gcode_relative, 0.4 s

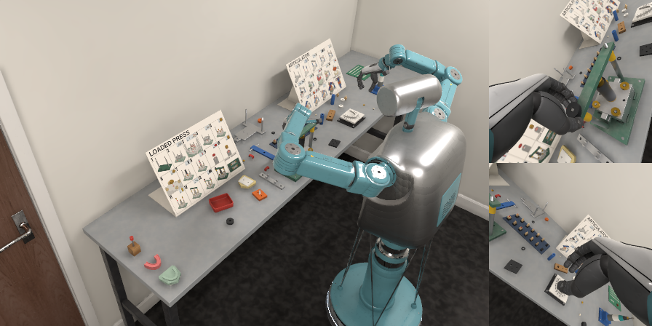R 427 -352 297, 0 0 -100, 100 0 0, 28, tips 15 25 124, 23 69 125, 7 68 126. L 521 101 211, 0 0 -100, -86 51 1, 30, tips 16 -26 124, 25 -71 125, 6 -71 125. Base. Camera -364 1402 1388, 51 -57 -64, -75 -66 0

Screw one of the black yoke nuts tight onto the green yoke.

T1 G91 G1 X0.0 Y0.0 Z0.0 A0.0 B0.0 C0.0 S28.0
T2 G91 G1 X0.3 Y-0.7 Z-0.6 A0.1 B0.1 C44.7 S32.3
T2 M100 (thumb) -0.1 2.0 0.0
T2 M100 (index) -0.9 -0.4 0.0
